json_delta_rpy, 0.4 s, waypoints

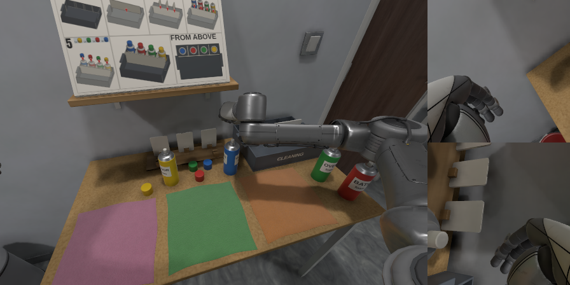R 702 -267 178, 50 -55 -67, 74 67 0, 35, tips 14 25 134, 25 76 135, 6 77 135, -11 77 131. L 489 397 249, -3 14 -99, -99 -15 1, 69, tips 12 -8 134, 25 -93 135, 6 -93 135, -11 -94 131. Base. Head -15 38. Camera 138 -22 545, 76 -20 -62, -26 -97 0

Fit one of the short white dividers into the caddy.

{"right": {"position": {"x": 8.8, "y": 16.6, "z": -24.4}, "rotation": {"roll": 0.1, "pitch": 0.2, "yaw": -11.8}, "grip": 0.32, "thumb": {"thumb_x": 0.1, "thumb_y": 1.7, "thumb_z": 0.0}, "index": {"index_x": -0.4, "index_y": -0.5, "index_z": 0.1}, "middle": {"middle_x": 0.0, "middle_y": -1.7, "middle_z": 0.0}, "ring": {"ring_x": 0.0, "ring_y": -2.2, "ring_z": 0.0}}, "left": {"position": {"x": -0.2, "y": 0.3, "z": -0.1}, "rotation": {"roll": -0.1, "pitch": 0.0, "yaw": 0.0}, "grip": 0.67, "thumb": {"thumb_x": 0.2, "thumb_y": 0.5, "thumb_z": 0.0}, "index": {"index_x": 0.0, "index_y": 0.2, "index_z": 0.0}, "middle": {"middle_x": 0.0, "middle_y": 0.4, "middle_z": 0.0}, "ring": {"ring_x": 0.0, "ring_y": 0.1, "ring_z": 0.0}}, "base": {"forward": -0.1, "left": 0.1, "turn_left": 0.0}}
